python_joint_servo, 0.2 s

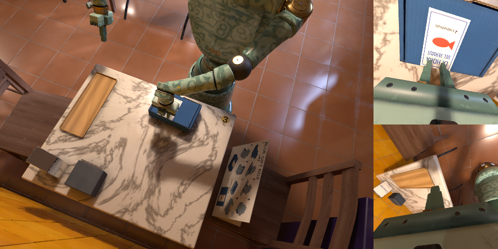R joints -55 63 50 114 101 -65 -75, 339 -511 899, 44 17 -88, -90 3 -44, 0. L joints 85 -13 -110 44 119 -82 83, 522 -68 828, -1 0 -100, -4 100 0, 21. Torso joints 327. Base. Camera 954 165 1857, -39 -11 -92, -45 89 8
right.servo_j([-0.965, 1.096, 0.879, 1.985, 1.770, -1.136, -1.308])
right.gripper.move(0.000)
left.servo_j([1.492, -0.224, -1.928, 0.763, 2.075, -1.438, 1.455])
left.gripper.move(0.021)
torso.move(0.327)
base.move(0.000, 0.000, 0.000)

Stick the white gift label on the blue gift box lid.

right.servo_j([-0.903, 1.084, 0.861, 1.936, 1.800, -1.196, -1.331])
left.servo_j([1.464, -0.238, -1.929, 0.720, 2.070, -1.427, 1.424])
torso.move(0.328)
